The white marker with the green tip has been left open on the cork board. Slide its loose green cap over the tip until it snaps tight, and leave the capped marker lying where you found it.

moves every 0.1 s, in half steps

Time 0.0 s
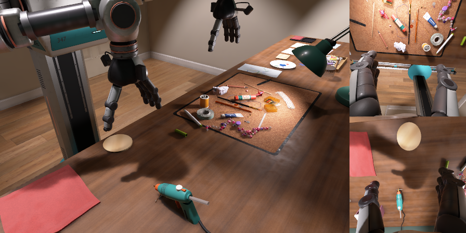C531 R469579388500600500564500577126t500425645i523574647m500574647r477574647e384530380 L540561483500600500436500423126t500576645i523426647m500426647r477426647e526515564

hold
Ri500503499r500503499
Ri500511495r500511495
Ri500517491r500517491
Ri500520489r500520489
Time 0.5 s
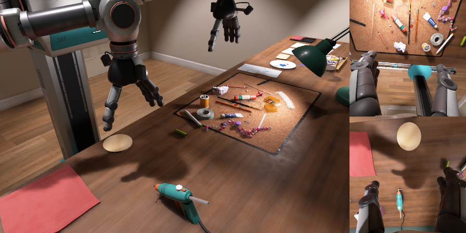C531 R469579388500600500564500577126t500425645i523585641m500574647r477585641e384530380 L540561482500600500436500423126t500576645i523426647m500426647r477426647e526515564

hold
Ri500513491r500513491
hold
hold
Ri500504496r500504496
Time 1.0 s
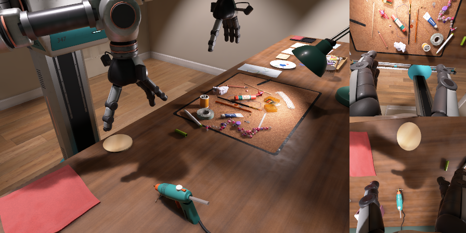C531 R469579388500600500564500577126t500424645i523600632m500574647r477600632e384530380 L540561482500600500436500423126t500576645i523426647m500426647r477426647e526515564

Li500498499r500498499
Ri500504497r500504497 Li500490495r500490495
Li500486493r500486493
Li500480489r500480489
Ri500501499r500501499 Li500484491r500484491
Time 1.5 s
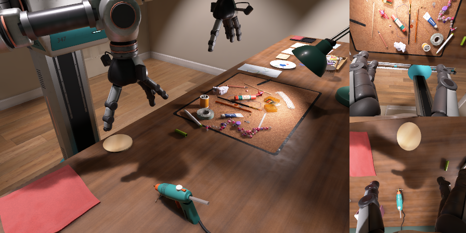C531 R469579388500600500564500577126t500424645i523603629m500574647r477603629e384530380 L540561482500600500436500423126t500576645i523410638m500426647r477410638e526515564

Li500487491r500487491
Li500491492r500491492
hold
Lt500499500m500501500
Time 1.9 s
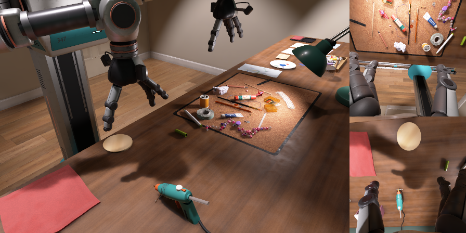C531 R469579388500600500564500577126t500424645i523602629m500574647r477602629e384530380 L540561482500600500436500423126t500576645i523399630m500426647r477399630e526515564

R500500500500502500500t500506500m500494500 Lt500494500m500506500
R501500502500506500500t500512500m500489500 Lt500488500m500512500
R505500506502516499500m500489500 L500500497502504499500t500488500i500499500m500512500r500499500
R510500512502530499500t500510499m500490499 L501500492502506499500t500490500m500511500
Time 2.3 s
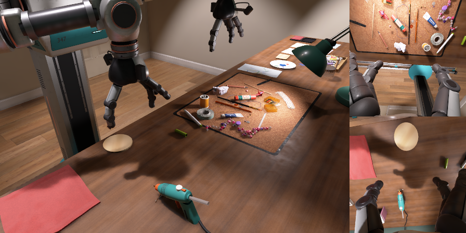C531 R470579388500600500568499573112t500434646i523602629m500564647r477602629e384530380 L540561482500600500435501424112t500566645i523397629m500437647r477397629e526515563

R516500515502548499500t500508499m500489499 L501500489503508497500t500492500m500511500
R520500520502562496500t500507500m500489500 L502500487505512496500t500494500m500511500
R524500525502570496500t500506500m500488500 L503502485505514496500t500494500m500511500
R523500527502572496500t500506500m500487497 L501504483505514496500t500494499m500511498
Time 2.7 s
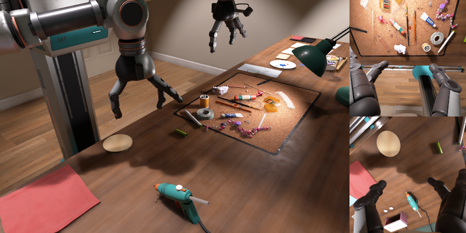C531 R475578394503600501595497530089t500442645i523602629m500550647r477602629e388531382 L540562479503600504428505430089t500557646i523397629m500451647r477397629e526514559

R525502526502574496500t500507500m500488494e518500508 L503510485503514495500t500493499m500511494
R525504526500574494500t500508499m500487488e521498509 L503520485503514495500t500492499m500512489
R523510527499574496500t500509500m500488487e522504510 L503534485503514495500t500491500m500513486
R522518526499574496500t500509498m500489490e519510510 L501546483503512495500t500491497m500511489
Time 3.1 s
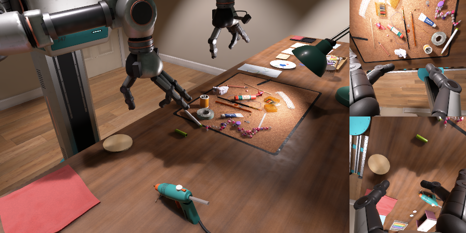C531 R480580399506600498596494474065t500450645i523602629m500533634r477602629e392532384 L541567476507600506422509439065t500549645i523397629m500467635r477397629e525515555

R525524526499574496500t500510494m500490494 L501548483503512495500t500491494m500510494
R525528526499574496500t500510491m500490498 L501550486503514495500t500491491m500510498
R526528528498574494500t500510488m500494499 L501552486503514495500t500490488m500506499
R523530527496574495500t500512488m500495500 L503552485503514495500t500488488m500506499
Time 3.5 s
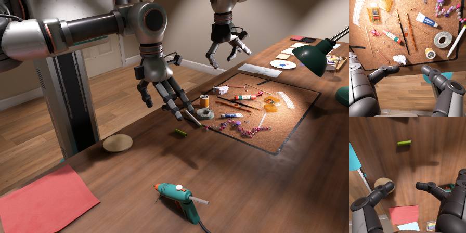C531 R486586405507600493567490426042t500463635i523602629m500523630r477602629e398535387 L541579472512599508416514447043t500537635i523397629m500477631r477397629e525519551

R523530527496574498500t500510492m500496500 L501550483502514496500t500490492m500504500
R525530526496574498500t500508496 L500552484502514496500t500492496
R526530528495574497500t500506499e539516530 L501550489502512496500t500494499m500502500
R526530528495574497500t500505500e541514533 L502550493500510494500t500494501
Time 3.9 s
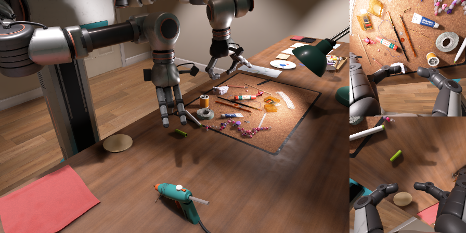C531 R491593411502599487517487402029t500473629i523602629m500520630r477602629e406540393 L542590469516598508412518456030t500527628i523397629m500480631r477397629e525524547

R525530526496574498500t500503500e545516538 L500544494t500497500
R525530526496574501500t500505499i500498502m500495498r500498502 L500536497500504497500t500496499i500502501m500506498r500502501
R524530525496572501500t500502500i500500499m500500501r500500499 L499522498t500498500i500501500m500501500r500501500
R522530523494570500500t500502499i500499500m500498499r500499500 L500512500500500500500t500499500m500503499
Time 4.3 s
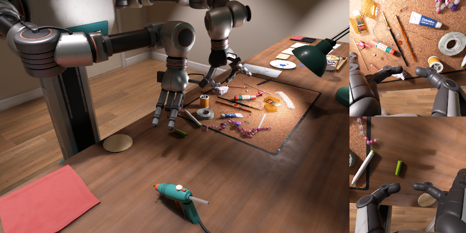C531 R496599416493599485462484409023t500476629i523601630m500518630r477601630e416544402 L542596469518598508411519458023t500524629i523399630m500483630r477399630e525528546

R518530518496558501500t500505498i500498502m500494497r500498502 Lt500495498i500503503m500506497r500503503
R513528512496544501500t500502500i500502498m500502500r500502498 L500502500t500497500i500499499m500498501r500499499
R508524506497528500500i500503498r500503498 Li500499499r500499499
R503522503500512500500i500504496r500504496 Lm500495502
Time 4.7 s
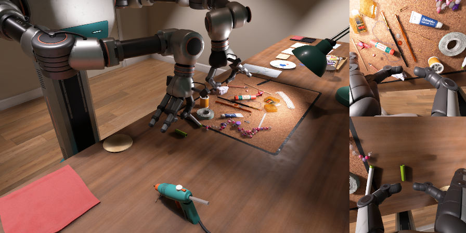C531 R499605419488598486437482424022t500479628i523600632m500518630r477600632e421548409 L542597469517598508411519458021t500521628i523399630m500482630r477399630e525528546

R500514500500504500500t500500501
R500506500r500502498
R500502500
hold
hold
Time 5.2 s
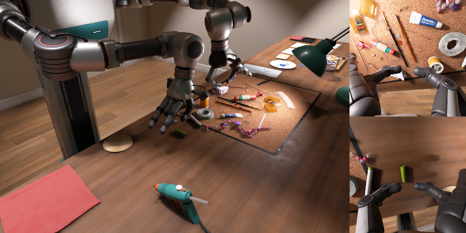C531 R499607419488598486437482425023t500479629i523603629m500519630r477603629e421549410 L542597469517598508411519458023t500521629i523398629m500481631r477398629e525528546

R500508500
R500516503e500500500
R500524503
R501530502
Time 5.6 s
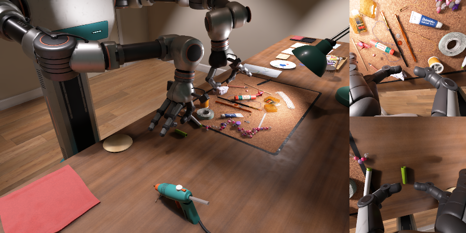C531 R499610419488598486437482425023t500479629i523603629m500520630r477602629e421550410 L542597469517598508411519458023t500521629i523398629m500481631r477398629e525528546

R501530502
R498528501
R500522500
R500518500
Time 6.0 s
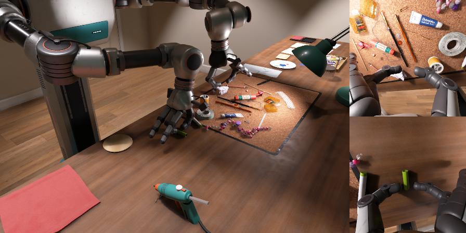C531 R499616419488598486437482425023t500479629i523603629m500520630r477602629e421553412 L542597469517598508411519458023t500521629i523398629m500481631r477398629e525528546

R500512500
R500508500
R500508500
hold
hold
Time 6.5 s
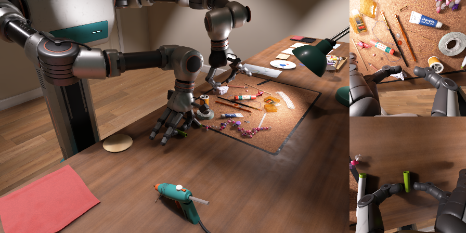C531 R499617419489598486437482424022t500480628i523603629m500520630r477602629e421554412 L542597469517598508411519458023t500521629i523398629m500481631r477398629e525528546

Rt500504501m500496500
hold
Rm500495500
Rt500503501m500495500
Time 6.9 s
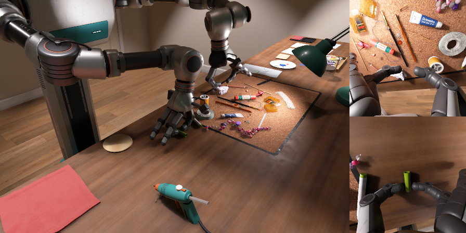C531 R499617419489598486437482424015t500483628i523603629m500515630r477602629e421554412 L542597469517598508411519458023t500521629i523398629m500481631r477398629e525528546

Rt500503501
Rm500495501
Rt500503500m500495500
Rt500503500m500495500
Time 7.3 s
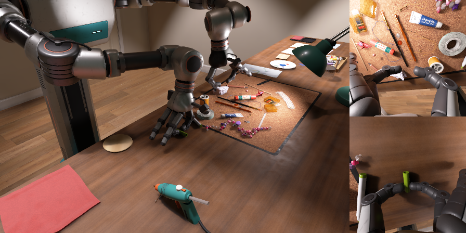C531 R499617419489598486437482424008t500485628i523603629m500511631r477602629e421554412 L542597469517598508411519458023t500521629i523398629m500481631r477398629e525528546

Rt500501501m500499500
Rt500503498i500497502m500492495r500498502
Rt500509494i500495504m500483488r500494505
Rt500513492i500494505m500477483
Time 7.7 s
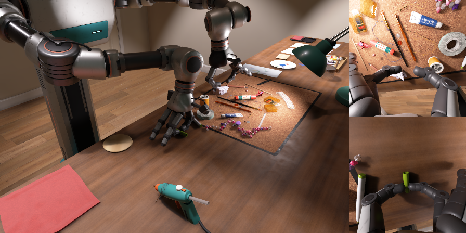C531 R499617419489598486437482425005t500487628i523600631m500509629r477600632e421554412 L542597469517598508411519458023t500521629i523398629m500481631r477398629e525528546

Rt500511493i500494505m500480487r500494505
R499500498t500513492i500494505m500479486r500494505
R500492500i500493505m500478486r500493505
R500482500t500514491i500493504m500478485r500493505
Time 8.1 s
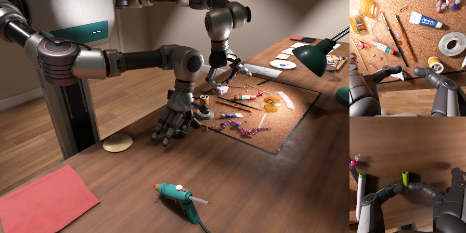C531 R499616419488598486437482425004t500486628i523592637m500508630r477592638e421553412 L542597469517598508411519458023t500521629i523398629m500481631r477398629e525528546

R498470501i500493504r500494504 L499500498
R497458500i500493504r500493504 L496498495
R494452502505500496500 L490500485
R485452507509498492500i500495503e479480466 L480500470
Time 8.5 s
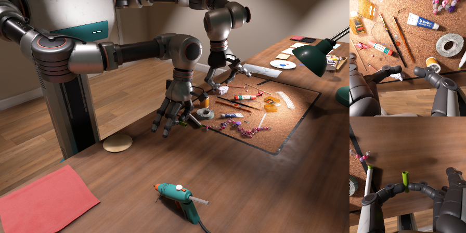C531 R498608420490599487437484424004t500486628i523586641m500508630r477586642e420550409 L541597467517598508411519458023t500521629i523398629m500481631r477398629e524528544

R475452511515496490500i500495503r500495502 L467500452
R466450516521494485500i500495503r500495502 L458502436
R459452519524492482500i500495503r500495502 L453506427
R456456522528492481500i500496502r500496502 L449510425
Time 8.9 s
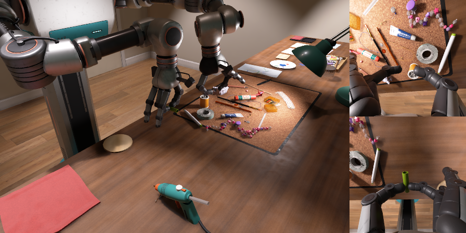C531 R490596424503600503440504420004t500486628i523580644m500508630r477580644e409549398 L531598452517598509411519458023t500521629i523398629m500481631r477398629e520529531

R456464525531492481500 L449516425
R456472525530492482500 L452522425
R454484523530492482500 L454524431
R454494523531492481500 L459526440
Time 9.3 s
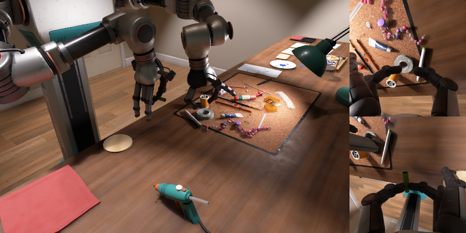C531 R481591430517596524447530420004t500487628i523578645m500508630r477578645e394554389 L520603437517598509411519458023t500521629i523398629m500481631r477398629e511532515

R454500523531492481500 L469524455
R457502524530492482500e425534480 L482520473
R463502521527492485500e434526485 L492512488
R470502518522494489500 L497506497
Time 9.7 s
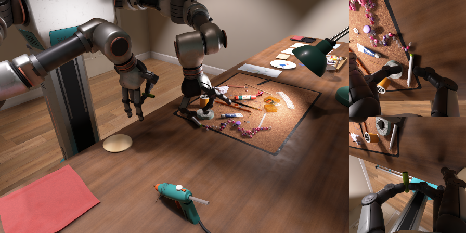C531 R472591435527586544457551426004t500487628i523578645m500508630r477577645e379561385 L517606431517598509411519458023t500521629i523398629m500481631r477398629e505535508

R479502513516496491500
R488502508510498497500
R494500502504498499500
hold
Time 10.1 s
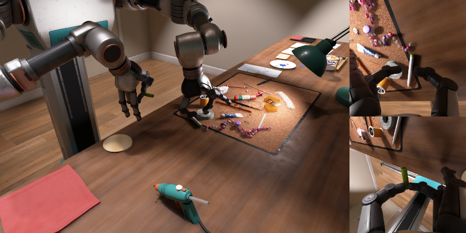C531 R470591437528582549460557428003t500487628i523578645m500508630r477577645e373564384 L517606431517598508411519458023t500521629i523398629m500481631r477398629e505535508

hold
L500508500
L500516500
L500526500
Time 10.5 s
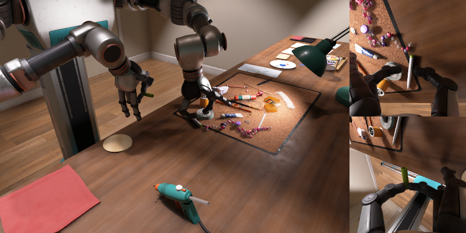C531 R470591437528582550460557428003t500487628i523578645m500508630r477577645e373564384 L517609431517598508411519458023t500521629i523398629m500481631r477398629e505536508

L500532500
L500532500
L500528500
L500522500
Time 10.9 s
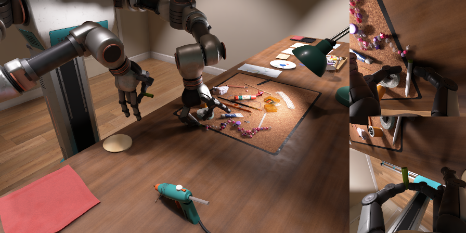C531 R470591437528582550460557428003t500487628i523578645m500508630r477577645e373564384 L517615431517598508411519458023t500521629i523398629m500481631r477398629e504540508

L500518500
L500512500
L500508500
Lt500501501
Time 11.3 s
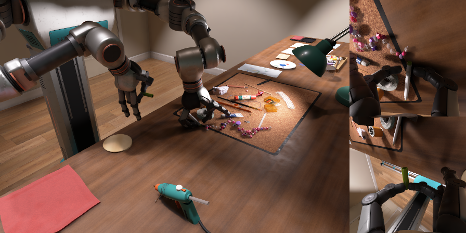C531 R470591437528582549460557428003t500487628i523578645m500508630r477577645e373564384 L517617431517598508411519458022t500520628i523398629m500481631r477398629e504541507

R502502499
Lt500502502
hold
Lt500498502m500503500
Lt500496501m500505500
Lt500496501
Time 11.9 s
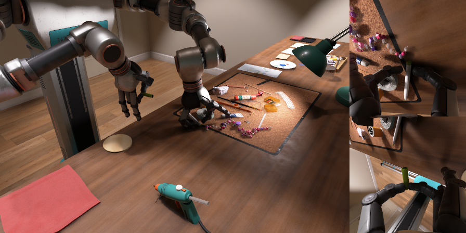C531 R470591437528582549460557428003t500487628i523578645m500508630r477577645e373564384 L517617431517598508411519458019t500519628i523398629m500483631r477398629e504541507

Lt500496501m500505500
Lm500505500
Lt500497500m500505500
Lt500497500m500505500
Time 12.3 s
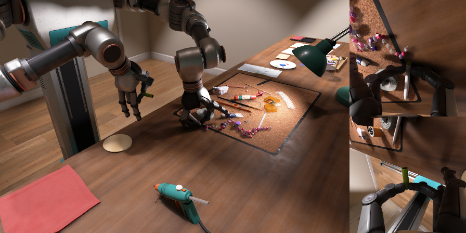C531 R470591437528582549460557428003t500487628i523578645m500508630r477577645e373564384 L517617431517598508411519458009t500515628i523398629m500489631r477398629e504541507

Lt500497500m500505500
Lt500501501m500501500
Lt500496498i500501501m500509495r500501501
Lt500491494i500503503m500517488r500503503
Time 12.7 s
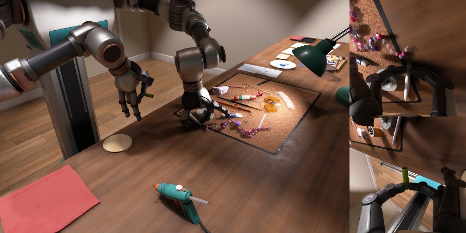C531 R470591437528582549460557428003t500487628i523578645m500508630r477577645e373564384 L517617431517598508411519458006t500514628i523398629m500491631r477398629e504541507

Lt500486491i500505504m500522483r500505504
Li500506505m500520485r500506505
L500500500t500486492i500506505m500522484r500506505
L500496500i500506505r500506505
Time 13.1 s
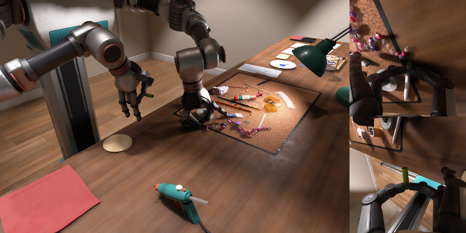C531 R470591437528582550460557428003t500487628i523578645m500508630r477577645e373564384 L517617431517598508411519458004t500513628i523404634m500492630r477404634e504541507

L500484500i500507505r500507505
L500470500i500507504r500507504
L500458500498498501500i500507504r500507504
L500450497500496503500i500507504r500507504
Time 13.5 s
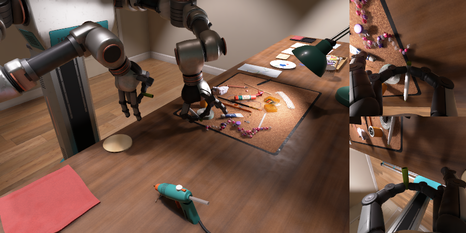C531 R470591437528582550460557428003t500487628i523578645m500508630r477577645e373564384 L517610431517598508412518457004t500513628i523412640m500492630r477412640e505538508

L498444491498492507500i500506504r500506504
L494444487495484510500i500506503r500506503
L496444483492478512500i500506503r500506503
L493446477489474518500i500506503r500506503
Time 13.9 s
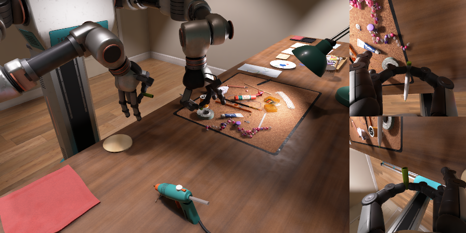C531 R470591437528582550460557428003t500487628i523578645m500508630r477577645e373564384 L516599428510599506416511447004t500513628i523419643m500492630r477419643e505533508

L490456477487470519500
R503500500 L490466477486470517500
R506500500t500514490m500480485 L492480475485470516500
R508500501501502502500 L492492475485470516500
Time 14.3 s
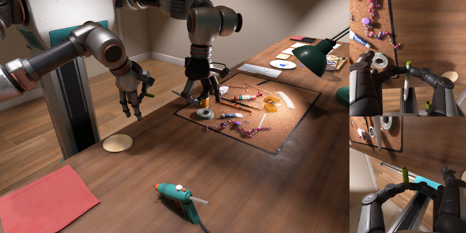C531 R471591437528582550460557428003t500487628i523578645m500508630r477577645e374564384 L513591422495600494432492427004t500513628i523422645m500492630r477422645e505532508

R511500501 L490498477483470514500
R513500502500502500500 L490500479483472514500
R511500501500502500500 L493500482484476511500
R508500501 L493500485487482509500
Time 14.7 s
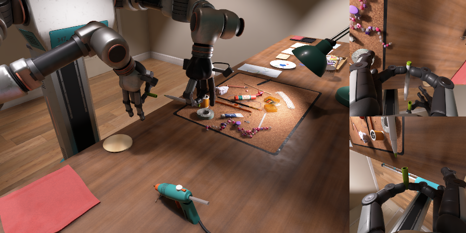C531 R473591437528582550458557429003t500487628i523578645m500508630r477577645e376564385 L511591417488597480449477417004t500513628i523422645m500492630r477422645e507535511

R506502500 L495502491493488504500
R503502500 L499500496496494501500
hold
hold
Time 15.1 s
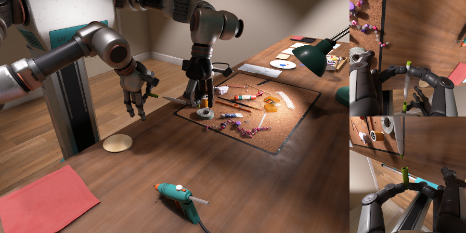C531 R474591437528582550458557429003t500487628i523578645m500508630r477577645e377564385 L511591417487597477452474416004t500513628i523422645m500492630r477422645e508536512

hold
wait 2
R503498500501502502500
R507498499501504502500
R513498497
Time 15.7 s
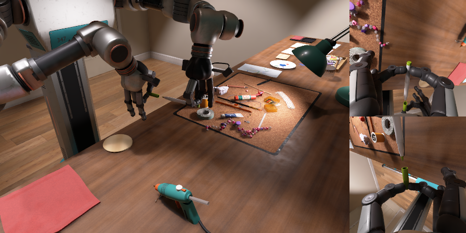C531 R475591437529582550457557430003t500487628i523578645m500508630r477577645e377564385 L511591417487597477452474416004t500513628i523422645m500492630r477422645e508536512

R516498494501502502500
R519498492
R519500489
R521500487
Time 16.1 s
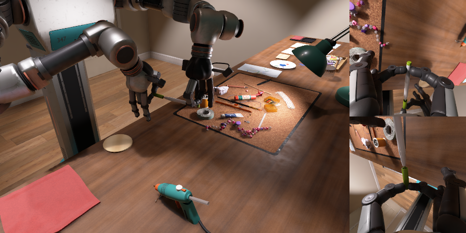C531 R479591435528582550456557431003t500487628i523578645m500508630r477577645e381563386 L511591417487597477452474416004t500513628i523422645m500492630r477422645e508536512

R521500487
R519500489
R516500491
R513500494
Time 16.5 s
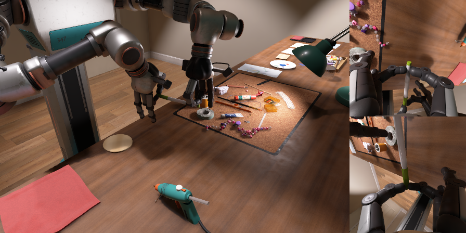C531 R483591433528582550456557431003t500487628i523578645m500508630r477577645e384562387 L511591417487597477452474416004t500513628i523422645m500492630r477422645e508536512

R510500494
R510500494
R512500492
R512500492
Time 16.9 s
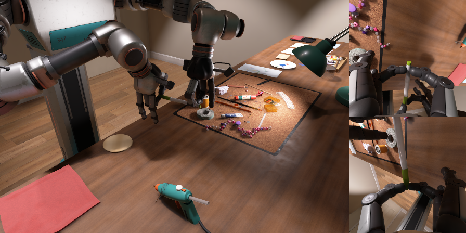C531 R485591432528582550456557431003t500487628i523578645m500508630r477577645e386562388 L512591416488597477452474416004t500513628i523422645m500492630r477422645e508536512

R511498491
hold
hold
hold
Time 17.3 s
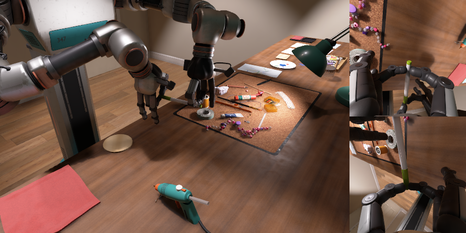C531 R485591432528582550456557431003t500487628i523578645m500508630r477577645e386562388 L512591416488597477453474416004t500513628i523422645m500492630r477422645e508536512

R502498499 L490502501
R494498502
R493498504
R493500504
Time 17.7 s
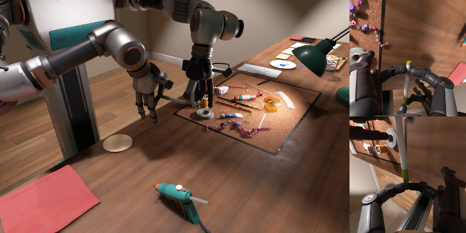C531 R484591432529582550456557431003t500487628i523578645m500508630r477577645e385562388 L511591416487597478452474416004t500513628i523422645m500492630r477422645e508536512

hold
hold
R498500501
hold
Rt500511493m500484490
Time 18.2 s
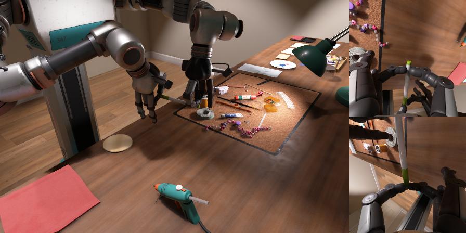C531 R483591432529582550456557431003t500487628i523578645m500508630r477577645e385562387 L510591416487597477452474416004t500513628i523422645m500492630r477422645e508536512

R500500500t500504498m500494497
Rt500499500m500500501
Rt500499500m500501500
R500500500t500498499m500502499
Rt500497499m500502499
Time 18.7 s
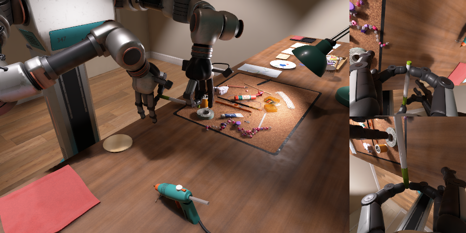C531 R483591432528582550456557431006t500486628i523578645m500510631r477577645e385562387 L511591416487597477452474416004t500513628i523422645m500491630r477422645e508536512

Rt500494500i500505498m500507499r500505498
Rt500489501i500513493m500514500r500514492
Rt500485502i500516491m500518500r500514492
R500496497t500485501i500515491m500516500r500514492 Lm500523482
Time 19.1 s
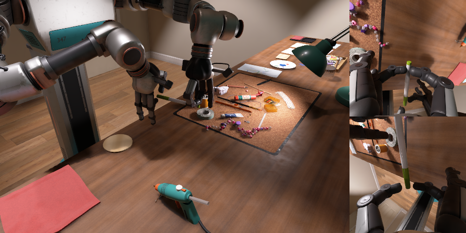C531 R484591432528582550456557431026t500477629i523588640m500521631r477587640e385562387 L511591416487597477452474416004t500513628i523422645m500492630r477422645e508536512

R496488493t500491500i500513491m500510500r500512491 L501500504502502499500
R486476480i500509493r500511492 L504500507506508498500
R476466468i500506495m500501500 L506500513509514495500
R461466457 L507500518513520491500
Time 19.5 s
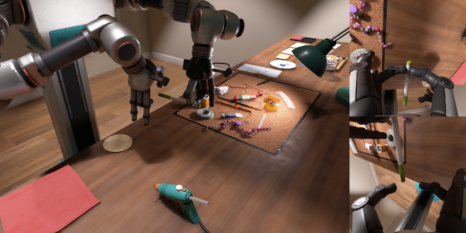C531 R481586428529582550456557431044t500468628i523601631m500531631r477601630e382560385 L511591418488598482447478418004t500513628i523422645m500492630r477422645e508536511

R446476449t500496504i500502498m500504504r500501499 L510504521515524490500
R436486444t500492509m500510511 L511512522515526487500
R433496444t500488515m500511514r500501499 L512518524515528484500
R440500451i500502498m500508511r500502498 L512524524515528484500
